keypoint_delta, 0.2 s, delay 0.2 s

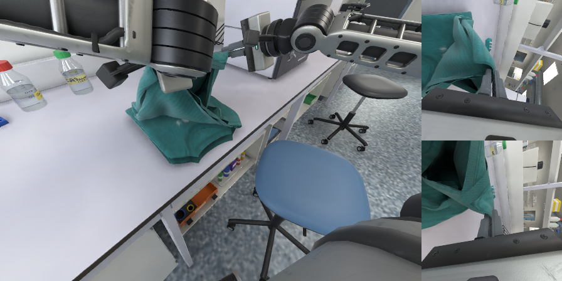R 46 148 498, -69 37 63, -28 -93 23, 4. L -100 118 360, -35 36 86, -15 -93 33, 5. Base. Head -24 45. Camera 391, 0 70 71, 100 0 0

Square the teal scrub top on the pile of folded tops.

R484480518496488504500496501 L483480517499486504500495503 B500500500
